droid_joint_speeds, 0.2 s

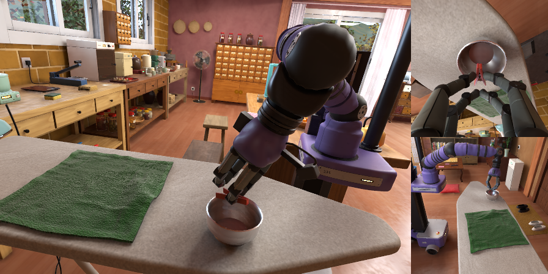R joints -136 -61 -117 59 -71 95 26, 620 -294 972, -14 -35 -93, 93 -36 0, 11, tips 18 -13 147, 18 15 147, -18 6 146, -18 -6 146. Torso joints 498. Camera 972 -243 1201, -89 -27 -36, -32 94 8

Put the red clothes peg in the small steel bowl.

[-0.13, -0.07, -0.01, -0.18, -0.02, 0.03, -0.08, 1.00, 0.000, 0.000, 0.000, 0.000, 0.000, 0.000, 0.000, 0.000, 0.000, 0.000, 0.000, 0.000, 0.000]
